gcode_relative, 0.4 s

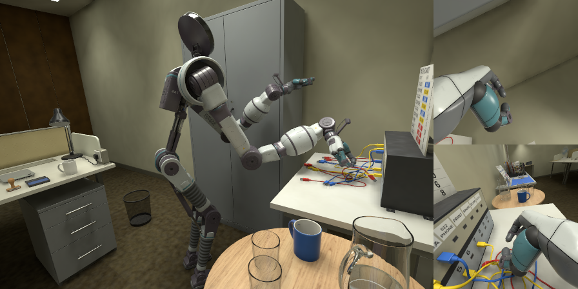R 617 -623 866, 26 -61 -75, -93 -37 -3, 7, tips 25 39 134, 26 78 135, 9 54 93. L 753 -246 1279, 49 -85 18, -87 -50 0, 7, tips 24 -39 133, 26 -78 135, 9 -54 93. Base. Camera -328 -1248 1251, 37 90 -24, 92 -40 -7

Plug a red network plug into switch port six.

T1 G91 G1 X9.5 Y0.6 Z4.4
T2 G91 G1 X0.0 Y0.0 Z0.0 A0.0 B0.0 C0.0 S6.3
